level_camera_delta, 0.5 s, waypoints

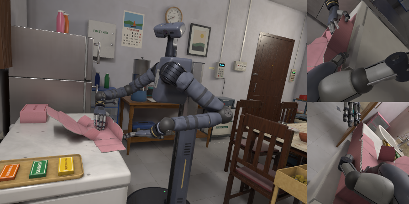R -290 428 1198, -1 98 -21, 35 -20 -92, 15, tips 74 76 74, 21 103 125, 0 108 125, -13 106 122, -32 102 104. L -31 445 970, -28 96 -2, 75 21 -62, 96, tips 122 -1 32, 27 -143 97, 4 -150 106, -18 -144 97, -39 -120 89. Base. Camera 1281, 2 19 98, 99 -10 0

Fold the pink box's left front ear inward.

R499506503503500500485t500500500i500494501m501493501r501500500l500502499 L479505490498498502500t500500499i500500500m500497496l500500498 B500500500
